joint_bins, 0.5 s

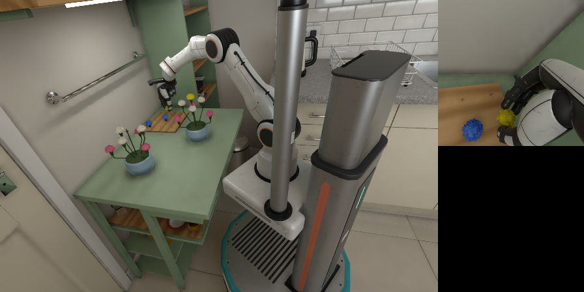R joints -1 38 76 -23 33 14, 844 10 82, 3 0 -100, 98 -18 3, 29, tips 21 39 176, 34 89 179, 9 90 177, -14 60 80, -31 59 72. Torso joints 383. Base. Camera -313 560 633, 64 -50 -58, -67 -74 -11

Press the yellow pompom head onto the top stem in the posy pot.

105 86 162 121 138 132 27 129 130 127 128 127 127 128 127 127 128 128 128 128 128 128 128 128 128 128
